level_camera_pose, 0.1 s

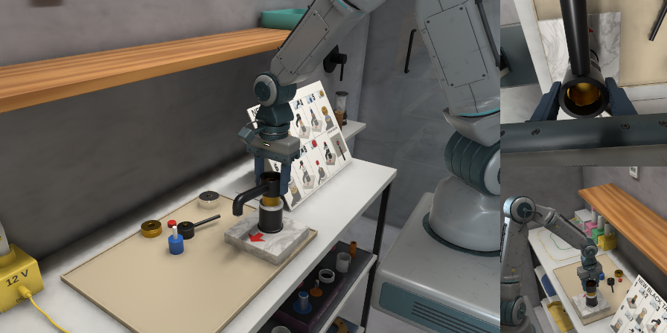R 51 424 804, 0 100 1, -79 0 61, 56. Base. Camera 1378, 0 43 90, 100 0 0
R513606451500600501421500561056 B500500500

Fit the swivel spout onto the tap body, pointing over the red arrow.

R513610451500600500421500561043
